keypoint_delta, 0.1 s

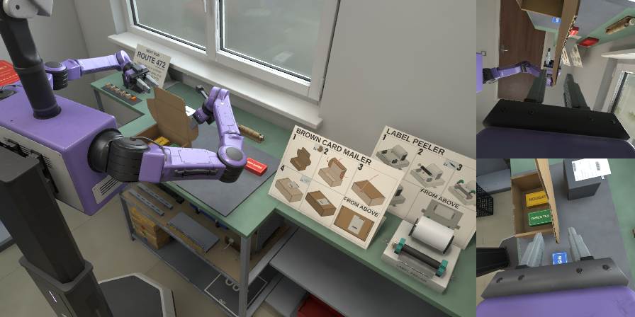R -160 824 1199, -48 79 39, 63 0 78, 46. L -368 757 1368, 74 31 -60, 63 0 77, 34. Base. Camera 1830, 1 65 76, 100 -1 0

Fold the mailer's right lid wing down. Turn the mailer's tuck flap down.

R487522510511500514489500486 L519508485496500496504500505 B500500500
